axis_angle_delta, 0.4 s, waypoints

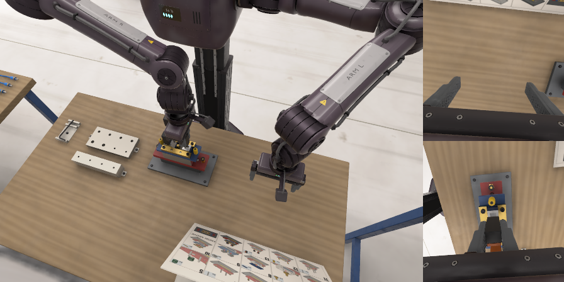R 379 72 197, 0 -1 -100, 100 -1 0, 21. L 423 362 172, 0 0 -100, 1 -100 0, 110. Base. Camera 709 287 857, -46 -18 -87, -31 95 -3

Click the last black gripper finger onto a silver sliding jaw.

right position: -0.1 0.0 -0.5; gripper: 0.0
left position: 0.0 0.0 0.0
base: 0.0 0.0 0.0
